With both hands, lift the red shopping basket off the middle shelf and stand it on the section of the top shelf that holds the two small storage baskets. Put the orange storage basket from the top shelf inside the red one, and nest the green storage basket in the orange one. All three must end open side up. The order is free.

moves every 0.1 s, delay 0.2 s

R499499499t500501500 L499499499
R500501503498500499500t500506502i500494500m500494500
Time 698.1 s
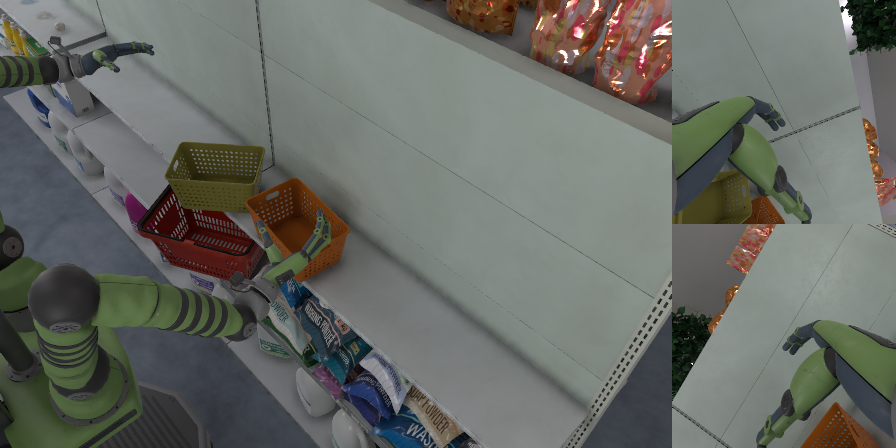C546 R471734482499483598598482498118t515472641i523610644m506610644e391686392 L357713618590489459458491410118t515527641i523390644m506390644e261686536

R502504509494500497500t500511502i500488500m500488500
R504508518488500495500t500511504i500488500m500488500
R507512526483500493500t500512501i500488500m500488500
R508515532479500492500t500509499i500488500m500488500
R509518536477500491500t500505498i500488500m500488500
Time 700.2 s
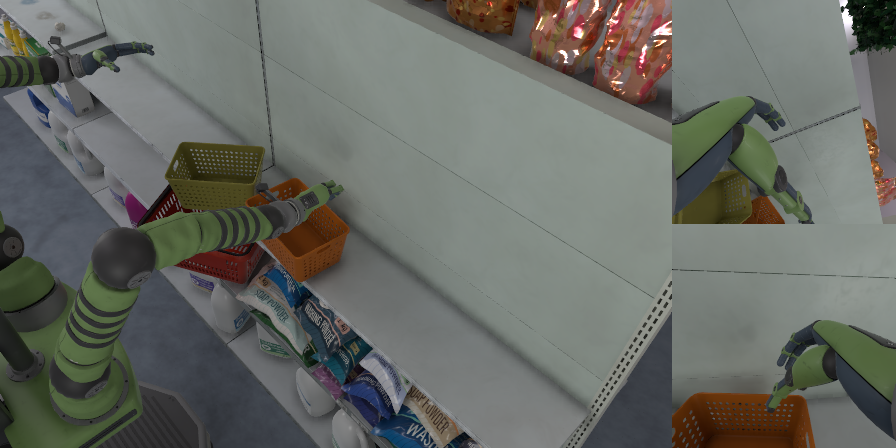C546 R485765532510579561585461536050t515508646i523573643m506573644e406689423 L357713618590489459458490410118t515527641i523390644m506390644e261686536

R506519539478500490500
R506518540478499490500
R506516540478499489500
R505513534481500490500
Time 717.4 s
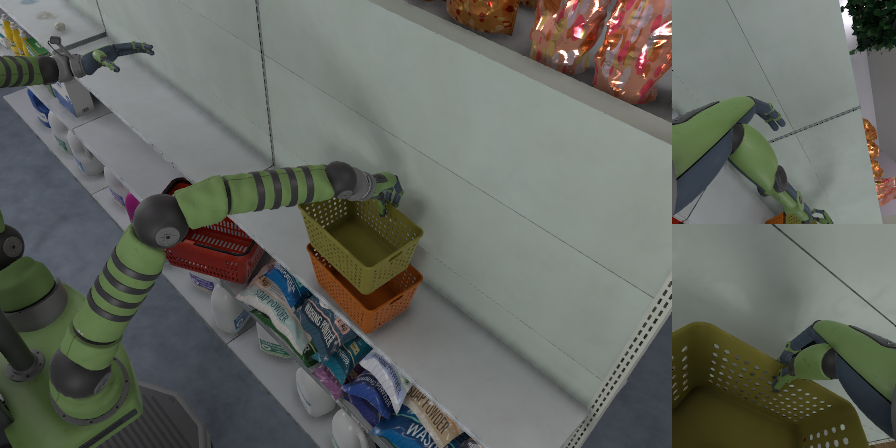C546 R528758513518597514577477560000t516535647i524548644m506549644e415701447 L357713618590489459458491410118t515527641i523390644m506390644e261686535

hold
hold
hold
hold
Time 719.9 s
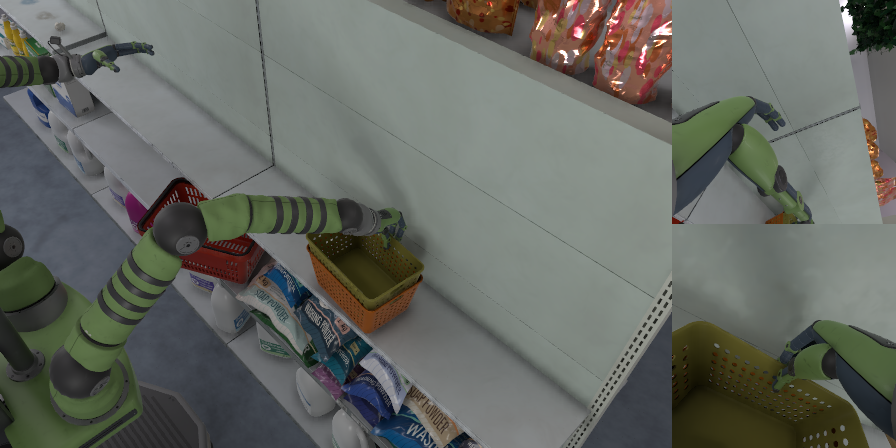C546 R530786512516598511578480559000t516535647i524548644m506549644e421706449 L357713618590489459458490410118t515527641i523390644m506390644e261686535

hold
R500498499500500500500t501508499i498494497m500496498 L498503499502500504500t500495502i500505500m500506500
Rt499500500i500499500m500500501 L497507499504499508500t500490502i500511500m500511500
R500497499t500499500i500501500m500501500 L496512500507499513500t500489501i500512500m500512500
R499497499t500499500i500501499m500501499 L495515500510498517500t500492503i500512500m500512500
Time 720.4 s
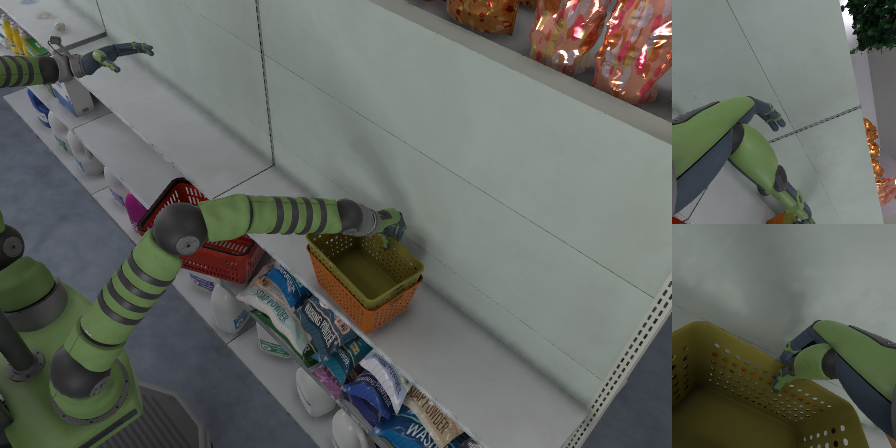C546 R530786512516598511578480559000t515534647i524549644m506549645e421706449 L356714618591492459458491410112t515522643i523396644m506396644e261686535

R499496499t500499500i500502499m500502499 L494518500512498520500t500489500i500511500m500511500
Rt500498500i500502499m500502499 L494518500512498521500t500487504i500506500m500503500
Rt500490500i499510499m500510499 L495514500509498516500t500500499i500501500m500501500
Rt500484500i500516499m499513498 Lt500502497i500502500m500503500
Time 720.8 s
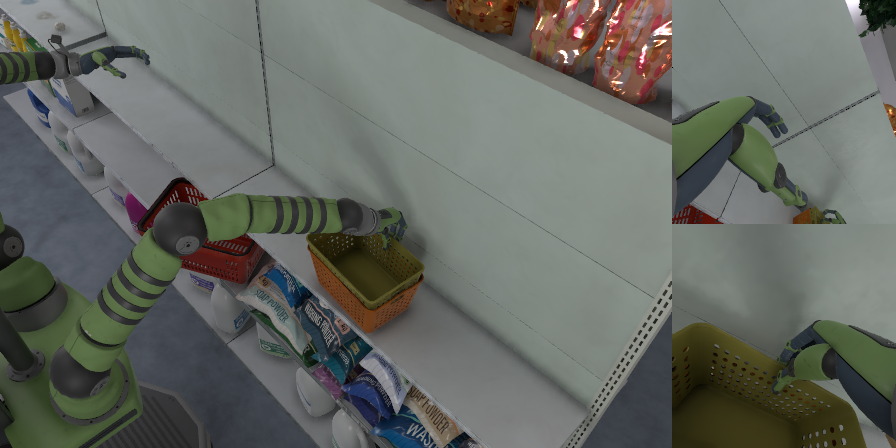C546 R530785512516598511578480559005t515532647i524552644m506552645e421706449 L355721618591514461461493408083t515508646i523410644m506409644e260685532

Rt500481500i499518500m500517500 Lt500500496
Rt500481499i499516501m500516501 Lt500496498
Rt500482498i499514501m500516501 Lt500496500
Rt500482497i500515500m500516500 Lt500490503i500508499m500504499
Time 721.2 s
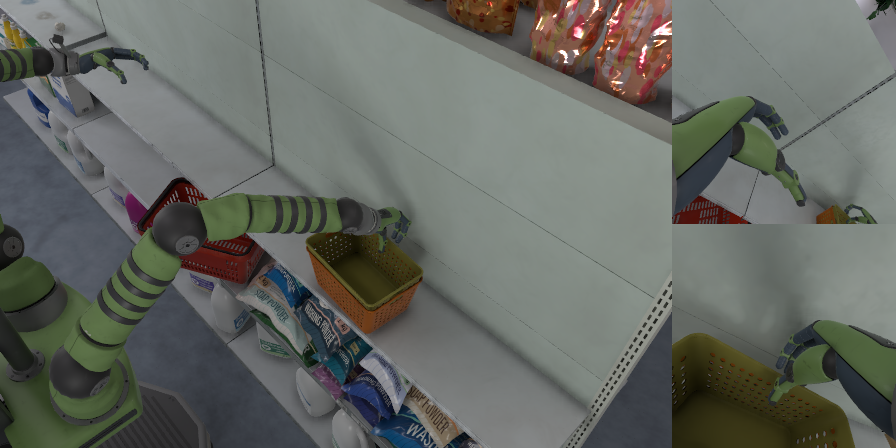C546 R530785512516598511578481559046t515511647i523572644m506571644e421706449 L354723619590523463463494407083t515509643i523411644m506412644e260685531

Ri500512500m500512500 Lt500499500i501500500m500499500
Li500498500m500499500
L499498498
L499498497
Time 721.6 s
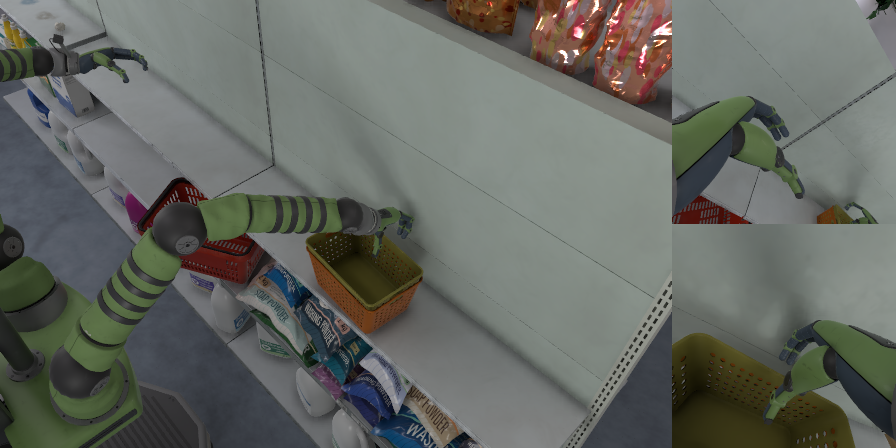C546 R530785512516598511578481559079t515494644i523588644m506587644e421706449 L354723619590523463463494407078t515505644i524413644m506412644e260685531

hold
hold
hold
hold
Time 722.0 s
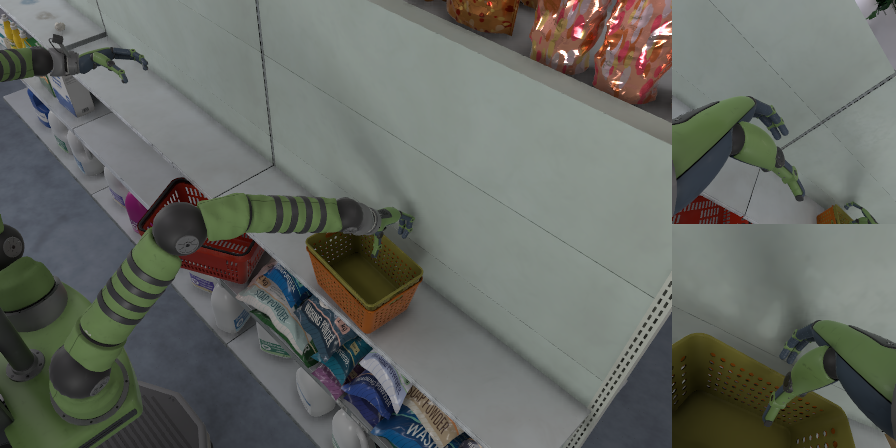C546 R530785512516598511578481559080t515493644i523589644m506588644e421706449 L354723618590523463463494407079t515506644i523412644m506412643e259685531

R499490499501500498500 L498506499504500507500
R498481498503500497500 L497513500508499514500
R496470498505500495500 L496518500512499519500
R491464498506501495500 L495521499514499521500
R481466499507503496500 L495522499515500522500
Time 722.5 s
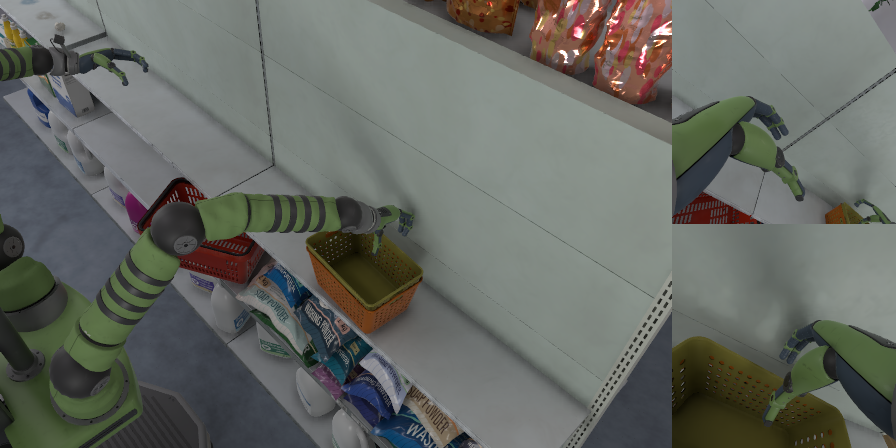C546 R530781512519597513578477559080t515493644i523589644m506588644e420704447 L354727618587535465464496407079t515506644i523412644m506412643e259684530

R468472500508504498500 L496522499515500522500
R456482500509506501500 L496523500516501522500
R448491501509507504500 L496523500516501521500
R445498501509508505500 L496524500517502521500
